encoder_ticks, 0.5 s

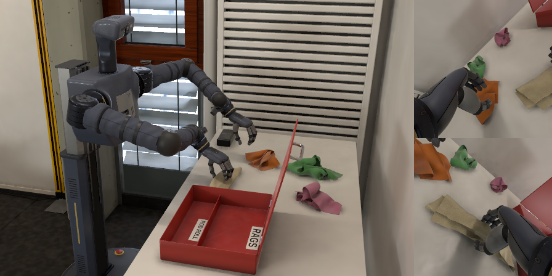R joints 76 -1 -105 95 -149 86 -74, 484 117 836, 11 1 -99, 99 1 11, 44, tips 15 18 124, 21 76 125, 4 77 125, -13 76 121, -28 79 110. L joints 87 77 -104 119 41 -42 59, 528 323 914, 17 -2 -99, -98 12 -17, 30, tips 15 -24 124, 21 -69 125, 4 -69 125, -12 -70 122, -28 -71 110. Torso joints 680. Base. Camera 1031 -1624 1747, -31 87 -38, 94 33 0
2912,2038,850,3126,356,3023,1202,44,15,18,124,21,76,125,4,77,125,-13,76,121,-28,79,110,3035,2925,863,3399,2511,1571,2714,30,15,-24,124,21,-69,125,4,-69,125,-12,-70,122,-28,-71,110,680,0,0,2048

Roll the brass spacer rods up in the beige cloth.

2924,2052,920,3083,525,2997,1095,44,15,18,124,21,76,125,4,77,125,-13,76,121,-28,79,110,3035,2925,863,3399,2511,1571,2714,29,15,-24,124,21,-69,125,4,-70,125,-12,-70,122,-27,-71,109,680,0,0,2048
